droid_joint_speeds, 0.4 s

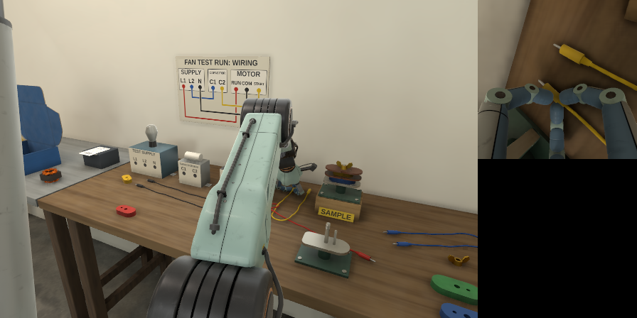R joints 9 49 61 -17 27 -149, 738 -158 6, 49 -24 -84, -75 36 -55, 9, tips 0 -15 132, 11 5 133, -10 5 133. Torso joints 149. Base. Camera -268 -50 489, 94 10 -34, 11 -99 1

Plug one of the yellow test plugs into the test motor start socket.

[0.00, 0.00, 0.00, 0.00, 0.00, 0.00, 1.00, 0.000, 0.010, -0.003, -0.010, -0.007, -0.008, 0.005, -0.002, -0.009, 0.000, 0.000, 0.000, 0.000]
